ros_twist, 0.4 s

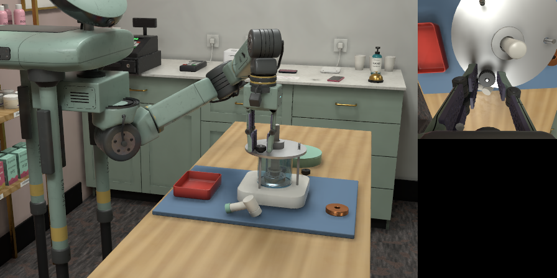R 653 -92 166, 0 0 -100, 100 -7 0, 30. Base. Camera 879 -1408 564, -25 93 -28, 96 26 0

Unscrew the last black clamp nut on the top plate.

twist: {linear: {x: 0.000, y: -0.001, z: 0.000}, angular: {x: 0.00, y: 0.00, z: -2.08}}
gripper: {position: 0.031}
cmd_vel: {linear: {x: 0.000, y: 0.000}, angular: {z: 0.000}}
